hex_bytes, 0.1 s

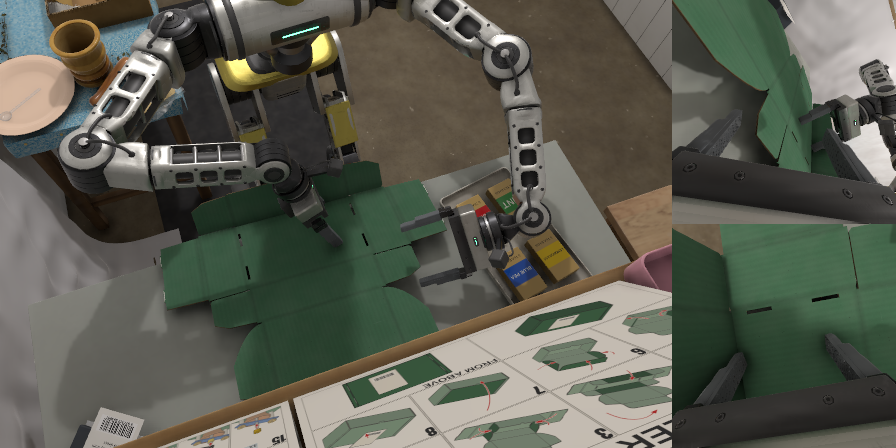R -11 994 478, 44 89 -11, 32 -27 -91, 100. L 155 942 385, -93 31 -19, -35 -62 70, 102. Base. Camera 1821, 1 90 43, 100 -1 0

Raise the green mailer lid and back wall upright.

8008008008008008001668257DF8748047EF804122800800800
